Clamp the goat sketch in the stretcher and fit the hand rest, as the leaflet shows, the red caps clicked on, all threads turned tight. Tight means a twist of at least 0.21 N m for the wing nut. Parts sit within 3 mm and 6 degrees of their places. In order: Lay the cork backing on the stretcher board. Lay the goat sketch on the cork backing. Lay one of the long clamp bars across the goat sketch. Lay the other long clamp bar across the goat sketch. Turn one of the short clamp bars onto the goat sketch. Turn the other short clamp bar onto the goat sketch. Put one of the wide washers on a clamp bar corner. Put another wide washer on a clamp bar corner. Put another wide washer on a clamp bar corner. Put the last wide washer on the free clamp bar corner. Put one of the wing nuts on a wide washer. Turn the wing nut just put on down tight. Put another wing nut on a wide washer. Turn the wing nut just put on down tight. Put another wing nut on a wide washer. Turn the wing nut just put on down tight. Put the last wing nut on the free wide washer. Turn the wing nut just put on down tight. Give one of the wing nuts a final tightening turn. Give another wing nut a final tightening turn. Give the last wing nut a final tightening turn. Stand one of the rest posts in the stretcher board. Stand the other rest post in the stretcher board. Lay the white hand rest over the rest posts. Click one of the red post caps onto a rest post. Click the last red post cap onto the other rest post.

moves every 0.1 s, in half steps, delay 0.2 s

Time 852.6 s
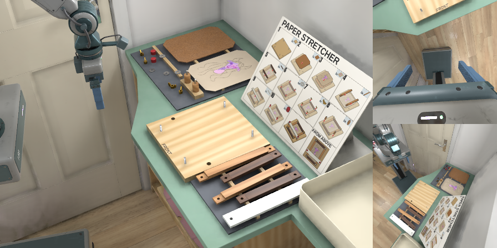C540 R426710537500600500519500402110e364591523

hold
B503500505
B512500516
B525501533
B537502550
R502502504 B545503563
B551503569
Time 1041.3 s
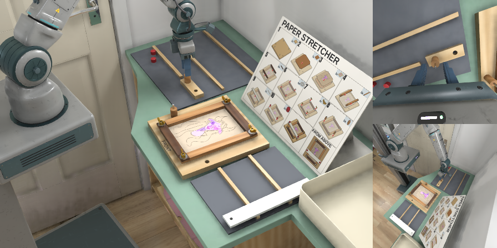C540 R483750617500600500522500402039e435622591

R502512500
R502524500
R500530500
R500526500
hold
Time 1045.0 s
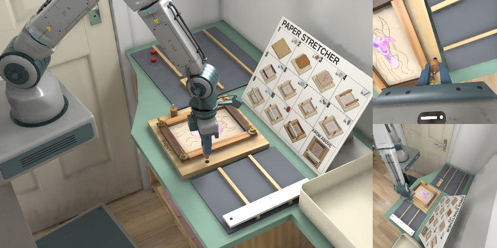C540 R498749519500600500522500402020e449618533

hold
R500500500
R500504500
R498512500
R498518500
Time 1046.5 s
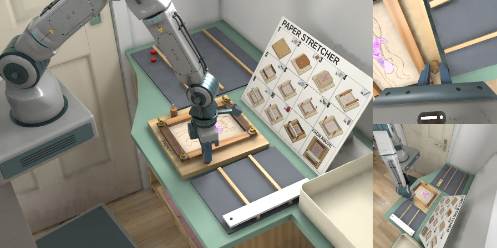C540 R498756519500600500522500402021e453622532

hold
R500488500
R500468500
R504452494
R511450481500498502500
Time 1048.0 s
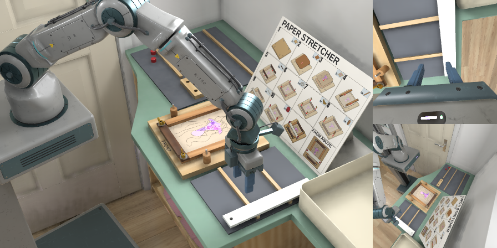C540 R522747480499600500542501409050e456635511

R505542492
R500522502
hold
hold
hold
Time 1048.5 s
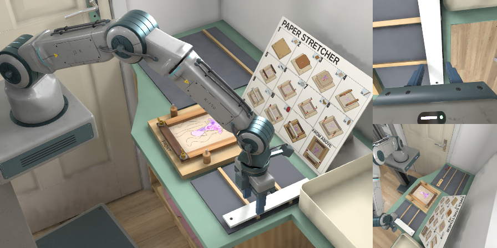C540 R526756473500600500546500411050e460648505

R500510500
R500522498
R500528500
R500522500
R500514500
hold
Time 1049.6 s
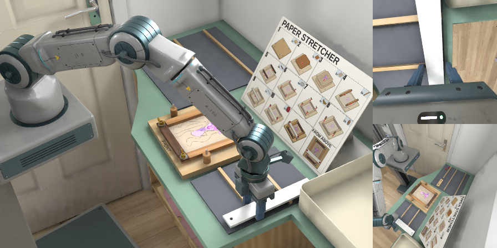C540 R526761473500600500546500411050e462651504

R498500500500500500490
R500500500500500500490
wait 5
R500486500
R500470500
R500448502
R495434508500504500500
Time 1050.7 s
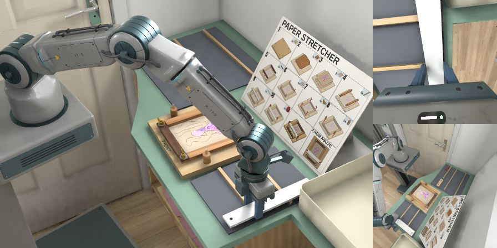C540 R526760473500600500546500411039e462651504

R479434539500522500500e483430541
R459446577500540500500
R447466604500554500500
R441484610500560500500
R437496612500562500500
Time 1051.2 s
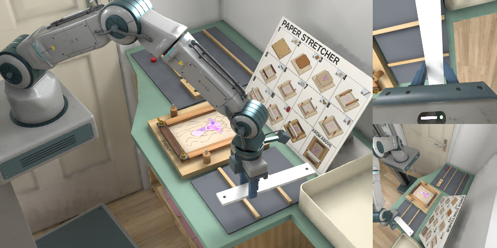C540 R523747478500600500536500407039e457636512

R437498612500560500500
R437496612502560502500
R439498612502562502500
R441498612500562500500
R439498614500560500500
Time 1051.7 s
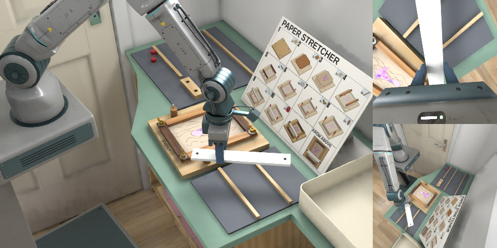C540 R508744506501600499484500401039e451620533

R439496612500560500500
R439498612500562500500
R439498612500560500500
R443502606500558500500
R455508581502546500500
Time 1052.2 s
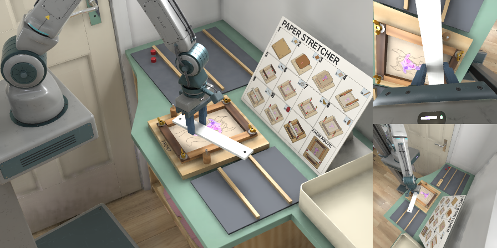C540 R490743538500600500430500429039e442612555

R469516554502530502500
R486512525500514502500
hold
hold
hold
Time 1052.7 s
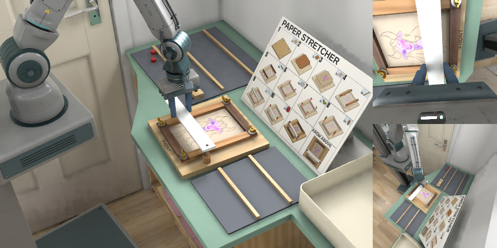C540 R480746556500600500410500457039e437611568

hold
R500506502500502498500
R502514500
R500520500
R502522500
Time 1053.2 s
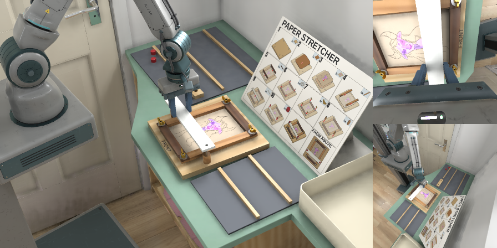C540 R480746557500600500410500457039e437611568

R500524500
R500522500
R500512500500500500500
hold
hold
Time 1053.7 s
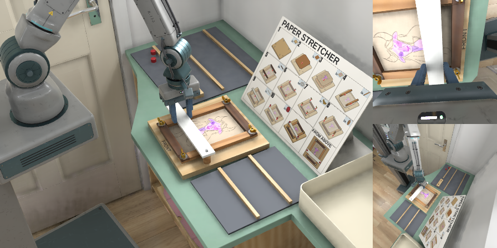C540 R480752557500600500409500458039e441615567

R500504500500500500511
hold
R500502498
hold
R498498500
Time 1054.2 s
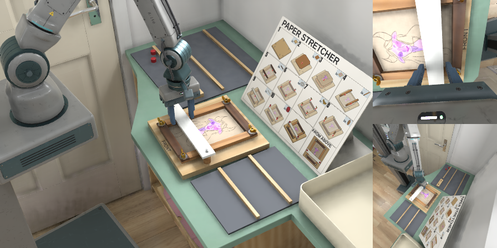C540 R480753557500600500409500458050e442615567

R500488500
R500476502
R495468516500498500500
R488468539500494500482
R481478571500488500500
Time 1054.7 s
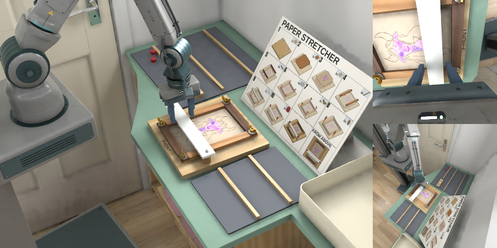C540 R480750556500600500409500458050e440614567

R472490600500484500500
R467498616500482502500
R466500620500480502500
R468500620500480500500
R468500620500480500500
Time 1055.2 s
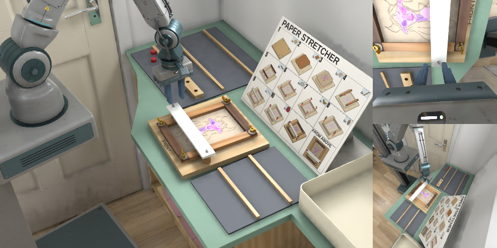C540 R475746573500600500413500450032e430611578

R468500620500480500500
R468500618500480500500
R466500618500482500500
R466500618500482500500
R468498620502480500500
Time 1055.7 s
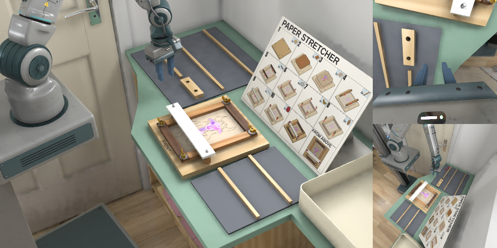C540 R466746604500600500424500435032e420613593

R468500618502480500500
R468502618502480500500
R468506618500480500500
R471522608500482500500
R476542594500486500500
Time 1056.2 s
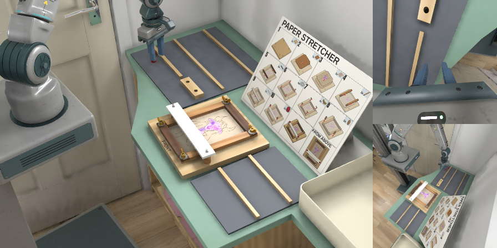C540 R457746638500600500437500422032e410619606

R484556559502492500500
R494556524502496500500
R500536502
R502514498
hold
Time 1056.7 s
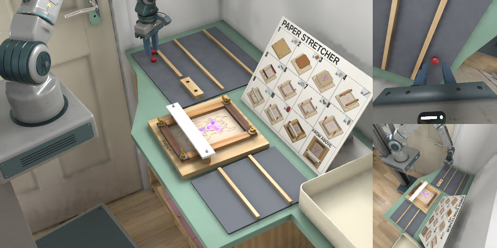C540 R451756658500600500446500416032e408632617

R500500498
hold
hold
R500520498
R500538498
R502532498
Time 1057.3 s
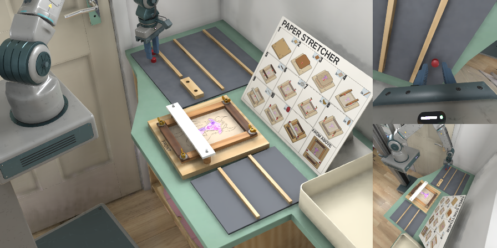C540 R451758657500600500446500416032e409633618

R502510500
hold
R500500500500500500468
hold
hold
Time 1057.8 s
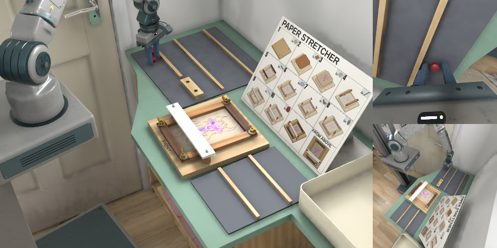C540 R451763657500600500446500416032e411636619

hold
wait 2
R500492500
R500480500
R500458500
R502436494
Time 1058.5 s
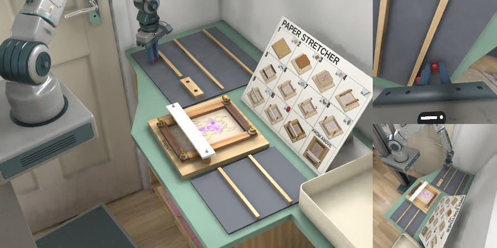C540 R451763657500600500446500416019e410636619

R510422467500496500500
R520424437500494500500
R532448406500492500500
R537476387498490500500
R540494379498488500500
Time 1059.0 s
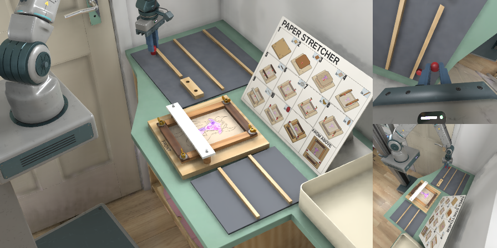C540 R454746649500600501449501414019e408624611

R540498377498488500500
R540498377500488500500
R538498377500488502500
R540500377500488502500
R540500379500488500500
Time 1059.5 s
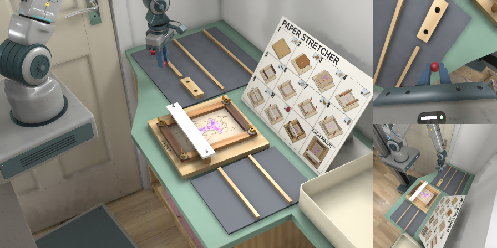C540 R464744621501600500457500410019e418614595

R540498379498488500500
R538498379498488500500
R538498377500488500500
R540498377500488500500
R540498377500488500500
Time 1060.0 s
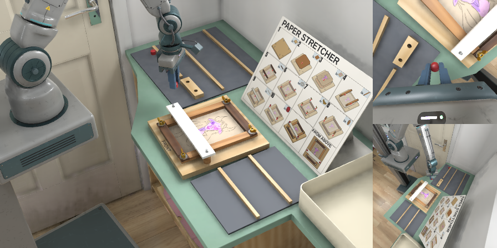C540 R475744586500600500469500405019e429610578

R540500379500488500500
R540500377498488500500
R540498377498488500500
R538498379500488498500
R538498379500488498500
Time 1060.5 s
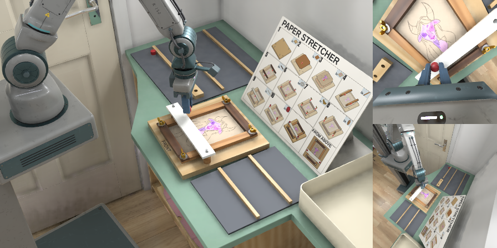C540 R486743554500600500479500402019e439610559

R538500379500488500500
R539502385500488500500
R530508410500492500500
R518514441498494500500
R510512471
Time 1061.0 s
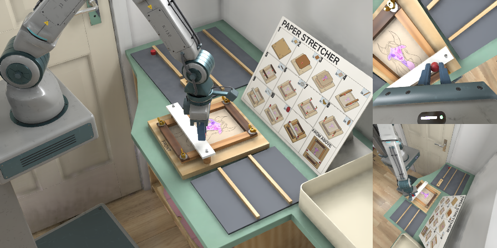C540 R496743524500600501490501400019e445613540

hold
hold
hold
R498506502
R498512500
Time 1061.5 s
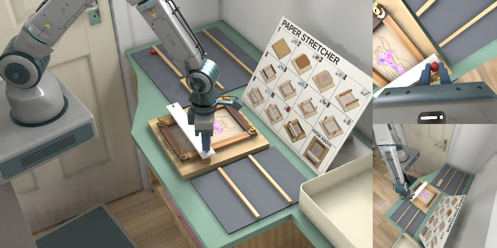C540 R498745518500600500492500400019e448616535

R500516500
R500516500
hold
R500504500
R500500500
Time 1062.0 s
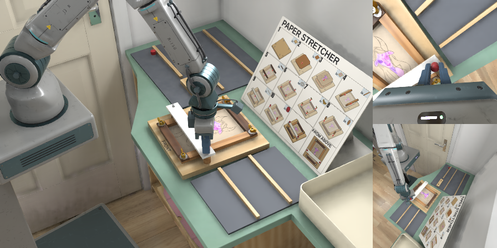C540 R498749518500600500492500400019e449618535

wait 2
R500506500
R500514500
R500518500
R500520500
R500522500
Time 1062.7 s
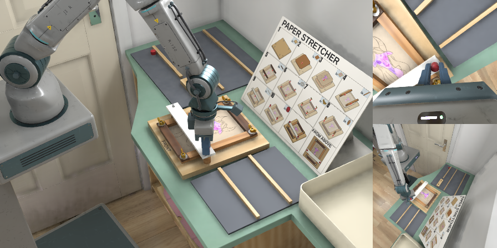C540 R498750518500600500492500400019e450619535

R500518500
R500514500e506508504
R500506500e502504504
R500500500e498498502
R500494500e496496500
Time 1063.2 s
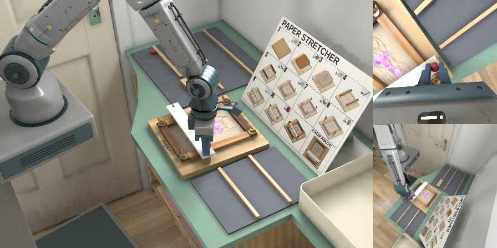C540 R498750518500600500492500400019e450619535

Re496496500
hold
R500498502
hold
hold
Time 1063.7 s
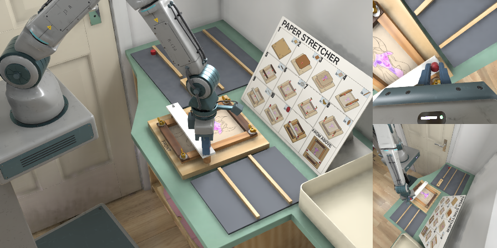C540 R498749518500600499492499400019e450619536

hold
R500504500502500500500
R500506500
R500506500
R500502500500500500514
hold
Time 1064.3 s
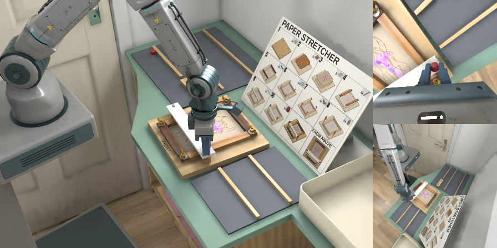C540 R498750518500600500492500400019e450619535

hold
hold
R498498500
R500486502
R498474506
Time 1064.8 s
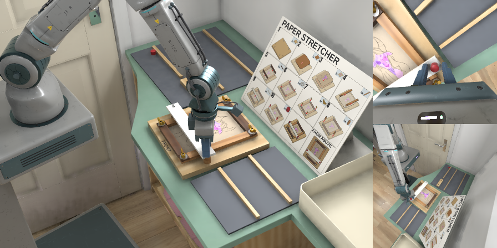C540 R498750518500600500492500400033e450619535

R492472529500498500500
R482478557500494500500
R472486594500490500500
R463494617500488500500
R460498629500486500500
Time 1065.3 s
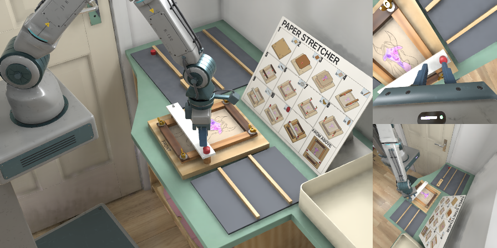C540 R495745526500600500495500400033e446615539

R460500631500486500500
R460500629500486500500
R460500629500486500500
R460500629500486500500
R460500631500486500500
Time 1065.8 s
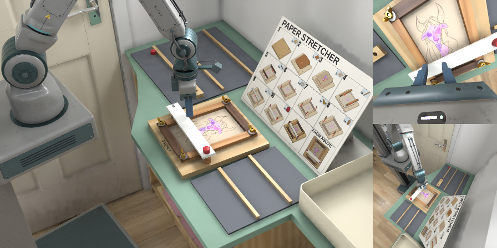C540 R485744559500600500507500400033e440610556

R460500631502486502500
R460500629502486502500
R460500629500486500500
R460500631500486500500
R460500631500486500500
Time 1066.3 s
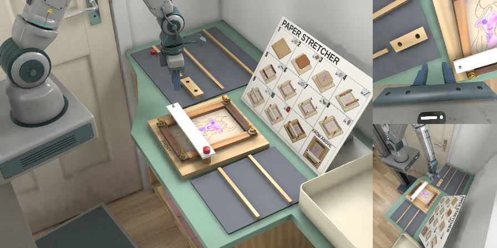C540 R475744590500600500518500402033e432610574

R460500627500486500500
R460500629502486500500
R460500631502486500500
R462500629500486500500
R460500629500486500500
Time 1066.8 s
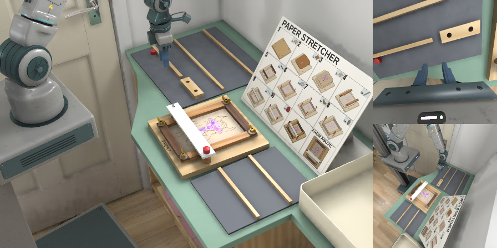C540 R464744627500600500531500405033e423614591

R460502629500486500500
R462506627502486500500
R465528616502488500500
R470550598502490500500
R482564559500494500500
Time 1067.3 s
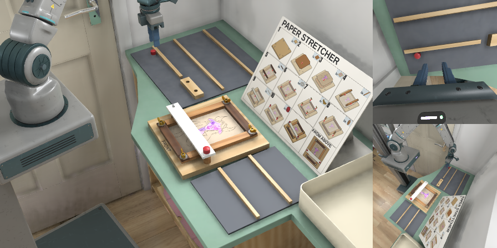C540 R453745660500600500543500410033e416624607

R493560522
R500538500
hold
hold
hold
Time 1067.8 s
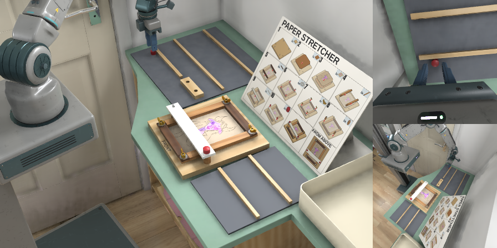C540 R450758670500600499546499411033e416637617

hold
hold
R502512500
R502524500
R502528500
R500522500
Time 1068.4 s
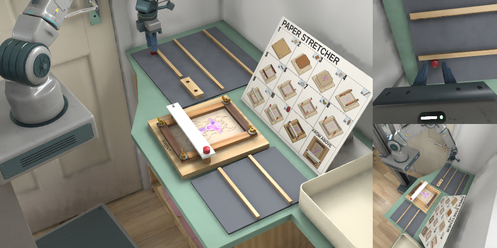C540 R450759670500600500546500411033e416638617

R500514498
hold
hold
R500498500500498500468
hold
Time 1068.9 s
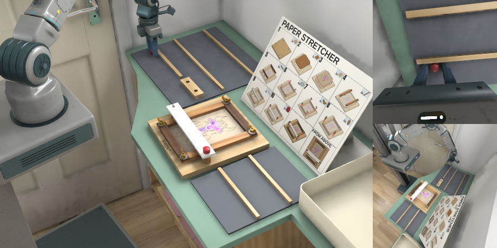C540 R450763670500600500546500411033e417641619

hold
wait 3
R500492500
R500480500
R500454498
R501432492
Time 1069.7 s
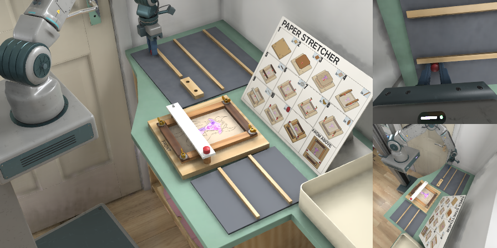C540 R450763670500600500547500412019e417641619

R510420461e486434463
R517426423
R523450390
R528478372
R531496366
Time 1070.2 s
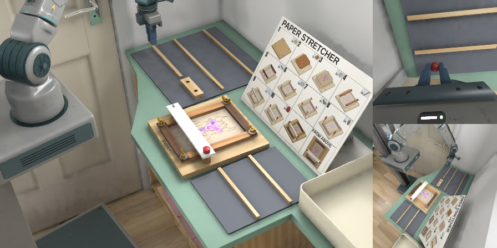C540 R451749665500600500547500412019e415627611

R529498366
R529498366
R529498366
R529498366
R529498366
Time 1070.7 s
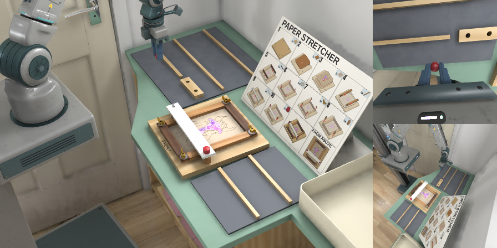C540 R460744629500600500547500412019e421614593

R529498366
R529498366500502500500
R527498366
R528500372
R521508398
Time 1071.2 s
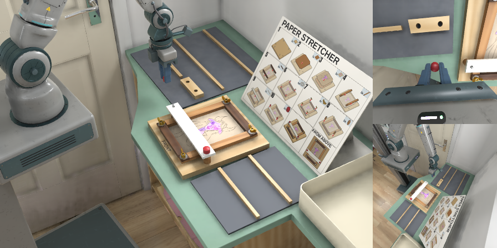C540 R468743594500600500546500411019e429608574

R516514431
R508512465
hold
hold
hold
